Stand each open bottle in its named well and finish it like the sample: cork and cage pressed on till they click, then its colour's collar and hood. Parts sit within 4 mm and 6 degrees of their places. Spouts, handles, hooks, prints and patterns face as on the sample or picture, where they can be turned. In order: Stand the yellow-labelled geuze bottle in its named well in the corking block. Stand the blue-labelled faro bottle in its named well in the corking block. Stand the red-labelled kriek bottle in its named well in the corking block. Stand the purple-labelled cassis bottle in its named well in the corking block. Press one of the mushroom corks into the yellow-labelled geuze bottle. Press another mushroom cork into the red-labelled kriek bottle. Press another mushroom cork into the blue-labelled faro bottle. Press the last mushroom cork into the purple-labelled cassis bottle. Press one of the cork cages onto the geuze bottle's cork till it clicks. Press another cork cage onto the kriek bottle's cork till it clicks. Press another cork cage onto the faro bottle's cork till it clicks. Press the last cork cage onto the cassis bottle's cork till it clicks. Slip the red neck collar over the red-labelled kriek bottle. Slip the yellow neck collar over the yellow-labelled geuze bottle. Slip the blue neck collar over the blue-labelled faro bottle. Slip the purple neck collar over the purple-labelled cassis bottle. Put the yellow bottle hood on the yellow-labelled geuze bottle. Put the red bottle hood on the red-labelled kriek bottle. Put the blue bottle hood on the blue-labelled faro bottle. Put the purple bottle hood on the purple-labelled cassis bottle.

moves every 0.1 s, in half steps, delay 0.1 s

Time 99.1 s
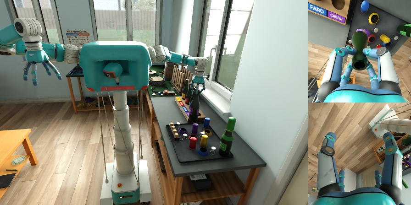C526 R373558440499600501599501514126t500427623i572500623m500572623r428500623e313526473 L583611538499600500596501474023t500519621i519500621m500483621r482500621e558568608

L545500599501488498500
L542504600500488500500e446508534
L539508598500486500500e451516525
L534512591500486500500e457530515
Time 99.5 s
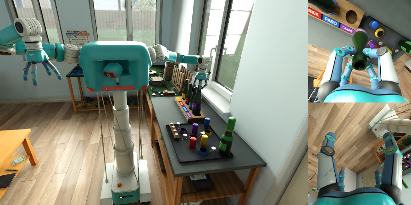C526 R373558440499600501599501514126t500427623i572500623m500572623r428500623e313526473 L593612560499600500599501484023t500519621i519500621m500483621r482500621e545569616

L526518575501488498500e467530506
L518522557503488499500
L511522534502490501500
L504524516500492500500
